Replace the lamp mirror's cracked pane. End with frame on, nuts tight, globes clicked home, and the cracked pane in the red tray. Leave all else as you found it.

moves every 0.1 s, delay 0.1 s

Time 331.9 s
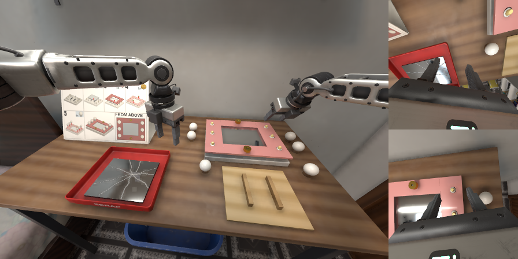C536 R594573378498585553600500503062e610515282 L483570337500600499584500445062e419511301 E506536

R499500500 B500500463
L499500500 B500500477
R498500501 B500500490
L498500500
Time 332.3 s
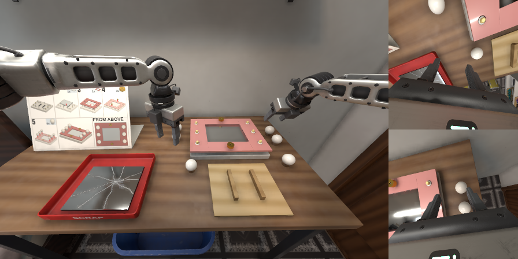C536 R593573378498585553600500503062e611515280 L483570337500600499584500445062e420511302 E506536

hold
R500500500
hold
hold
R502501502 L500502514504496500500
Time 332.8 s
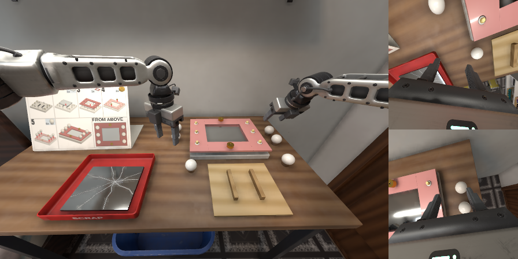C536 R593573378498585553600500503062e611515280 L483570337500600499584500445062e420511302 E506536

R504501505 L500504529508491500500
R505503508 L501506542511486499500
R507503510 L501506550514484498500
R508504511500501500500 L501507555516483498500e514503506
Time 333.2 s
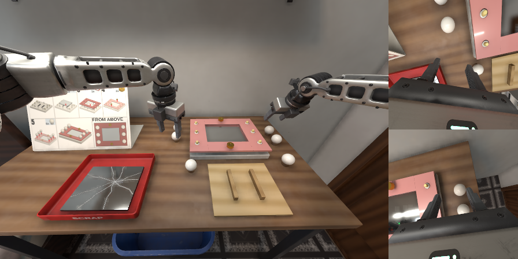C536 R595574381498585553600500503062e610516281 L483571351500599512591505459062e422512304 E506536

R509503511 L501507556516483497500e517503507
R507504510 L501506556517483495500e517507508
R506504508 L501506555517483494500e516510507
R503505505 L501506551515485494500e517510506
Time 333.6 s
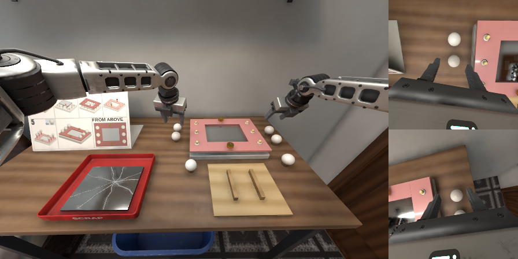C536 R598576385499585553600500502062e607519285 L483574374499594534599507485062e429514307 E506535

R502505503 L501505544513487494500
R501506502 L500507530509491496500
R501506501 L500510516505496498500
L500507506503499499500
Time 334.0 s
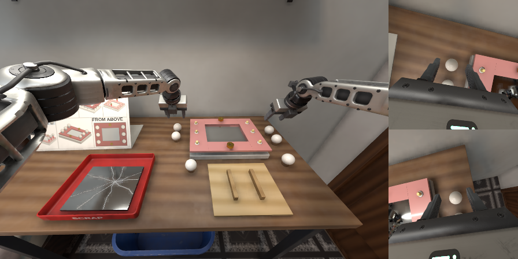C536 R599578386499585553600500502062e606521286 L483577390498588548600501502062e436519310 E506536

L500503501
hold
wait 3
R499500500
hold
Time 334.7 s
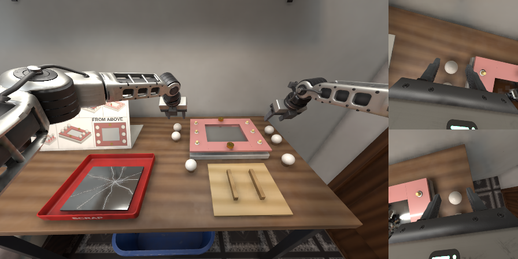C536 R599578386499585553600500502062e606521286 L483579391499587550600500502062e437520310 E506536

hold
hold
R499511500500500500496 L501511501500499500496
R499522500 L502522501
R499531500 L501531501
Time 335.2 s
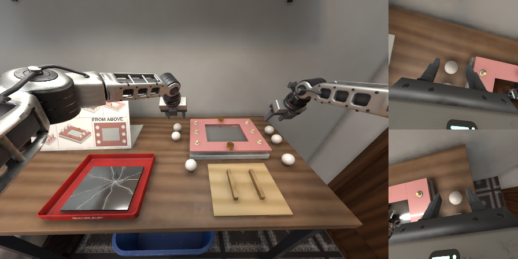C536 R599580386499585553600500502058e606522287 L483580391499587550600500502058e437521311 E506536

R500532500 L500532501
R499529500 L500529500
R499523500 L500522500
R500512500 L500512500
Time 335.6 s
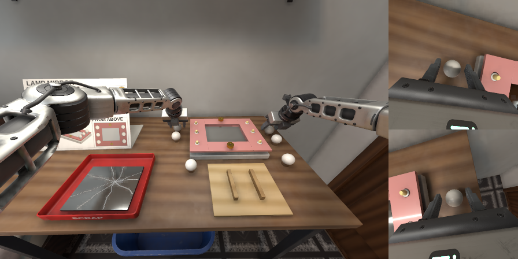C536 R598593386499585553600500502058e605528288 L484593391498587549600500503058e438528311 E506536

hold
hold
hold
hold
R500500500500500500471 L500500500500500500471
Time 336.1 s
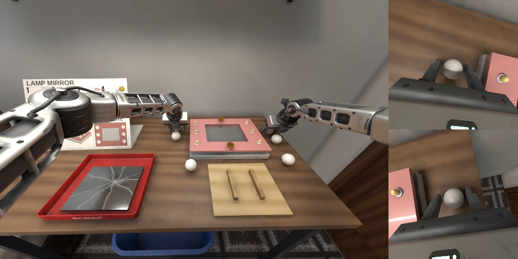C536 R598596386499585553600500502058e605530288 L484596391498587550600500503058e439530311 E506536

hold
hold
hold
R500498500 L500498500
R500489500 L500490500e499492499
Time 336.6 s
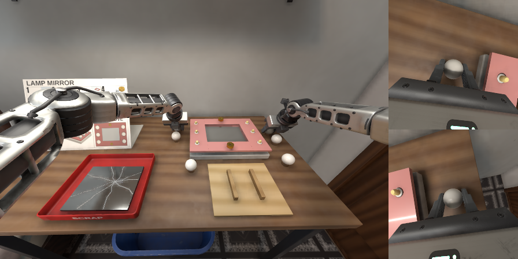C536 R598596386499585553600500502039e605530288 L484596391498587550600500503039e439530311 E506536

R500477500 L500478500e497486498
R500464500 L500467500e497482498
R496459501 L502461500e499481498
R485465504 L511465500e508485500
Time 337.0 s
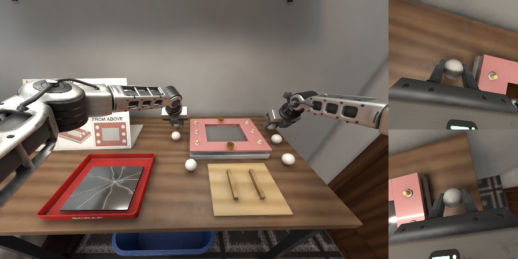C536 R598587386499585553600500502039e606525287 L484588391498587550600500503040e438525311 E506536

R473476508 L523473501e518490500
R463488511 L534485502e530494501
R458495513 L540494502
R458500512 L539500501
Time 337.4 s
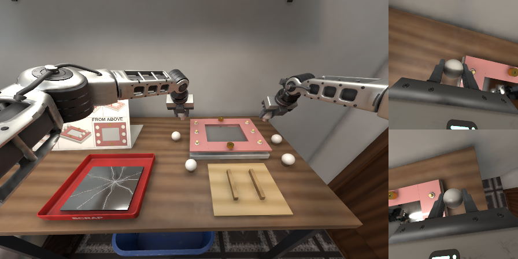C536 R588576389499585553600500502039e600519290 L492576392499587549600500503040e445520311 E506536

R463502511 L534502501
R475505507 L522505501
R487508504 L511508500
R496507501 L503506500
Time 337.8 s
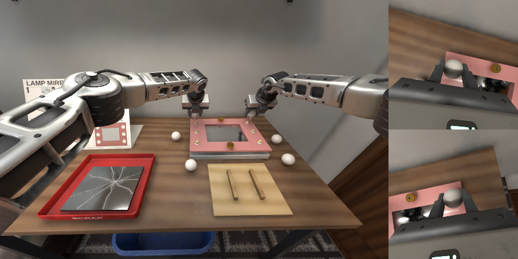C536 R573576394499585553600500502039e590520295 L506577392498587549600500503039e460523311 E506536

L501503500
hold
hold
hold
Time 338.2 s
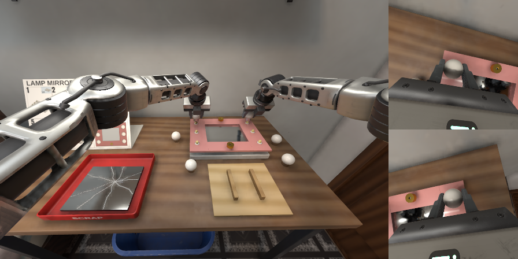C536 R572578394499585553600500503039e590521296 L507578392498587550600500503039e460524311 E506536

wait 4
R500504500 L499504501
R501509500 L498509502
R501513501 L499513501
R500513501 L500513500
R499514500 L500514500
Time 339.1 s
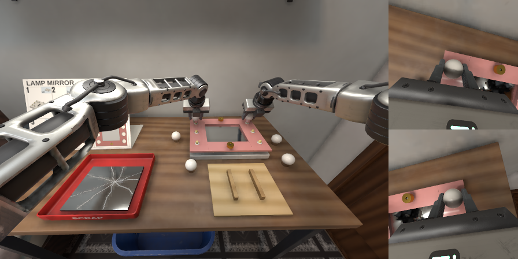C536 R572581394499585553600500502039e590523296 L507582393498587550600500503039e460526312 E506536

R499514500 L500514500
R500515500 L500514500
hold
hold
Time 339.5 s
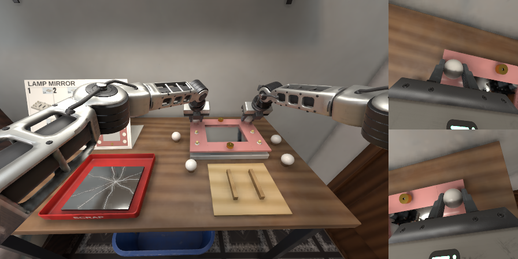C535 R572583395499584554600500502039e590524297 L507584393499586551600500503039e461528313 E506535

L499514501
R500513500 L499513501
R500508500 L499507501
R500502500 L499502501
R500500500 L499500501
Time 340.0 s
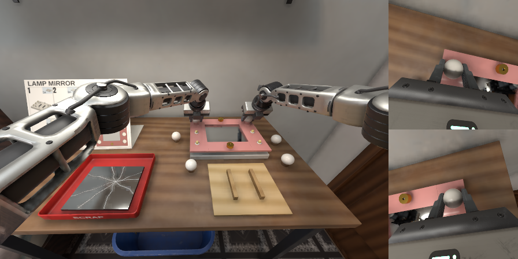C535 R572583395499584554600500502039e590524297 L507583393498586551600500503039e460527312 E506535

R500498500 L499498501
hold
hold
R500498500500500500523 L499498501500500500523
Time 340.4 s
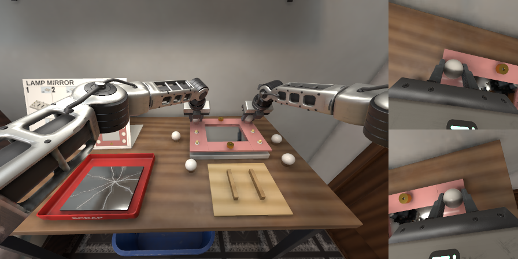C536 R572583394499585553600500502039e590524296 L507583392498587550600500503039e460527312 E506536

hold
hold
hold
R500494500 L501494500
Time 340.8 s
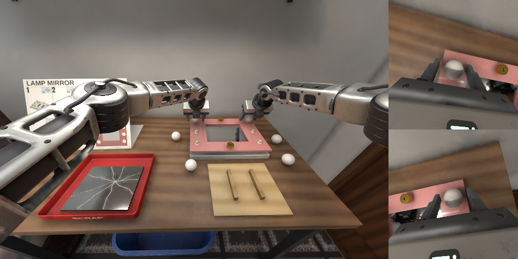C536 R572582394499585553600500502062e590523296 L507583393498587550600500503062e460527312 E506535

R499482500 L500483500
R504474495498500500500 L496476497498500500500e495485498
R512477487495500500500 L490476491496500500500e488481499
R523486477491500500500 L481483484492500500500
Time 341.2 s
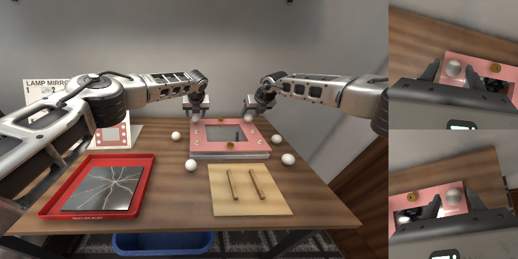C536 R574575393499586551600500502062e590520295 L506576392499588548600500503062e460523311 E506536

R531495468486500500500 L472493476487500499500
R538501462483500500500e519492487 L466500471484500499500
R539502460482500500500 L463502468483500500500
R537506462484500500500 L466507470485500500500
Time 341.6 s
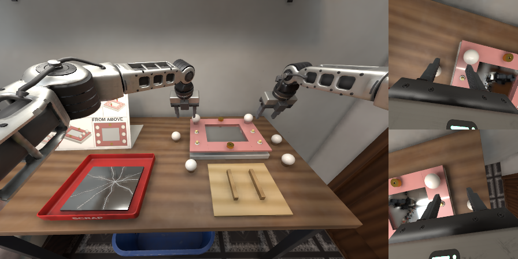C536 R587573379499594533600500502062e598516290 L494573381499595531600500503062e447518311 E506536

R531513469487500500500 L473515476488500500500
R521521479490500500500 L483522484491500500500
R509525490 L492524493e494508500
R502521497 L498519498
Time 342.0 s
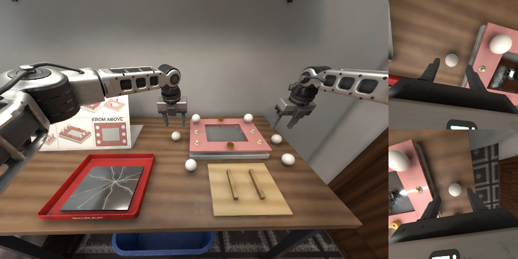C536 R599579367499599516600501502062e604517287 L484579372500599516600500502062e436520310 E506535

R501511499
L500502500
hold
hold
R499508501500500500496 L500509500500500500496
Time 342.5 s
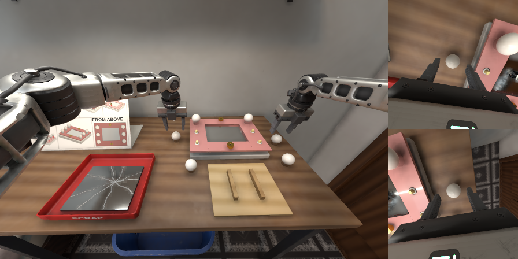C536 R599583367499599516600501502062e605519287 L484583372500599516600500503062e436522310 E506536

R499517501 L500518500
R499524501 L500525500
R500525500 L500525500
R500522500 L500522500
